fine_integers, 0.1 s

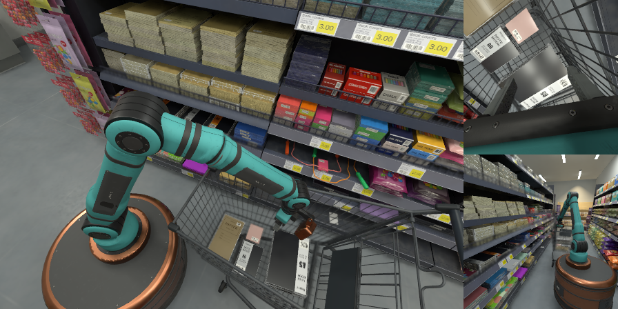R 437 -634 625, 0 0 -100, 98 -19 0, 85. Base. Camera -10 -597 1497, 57 29 -76, 50 -87 4
43719,-63386,62469,-24235,-19983,48,8499,0,0,0

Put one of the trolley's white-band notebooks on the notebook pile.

43884,-63418,57453,-24244,-19977,49,8408,2,-5,-1
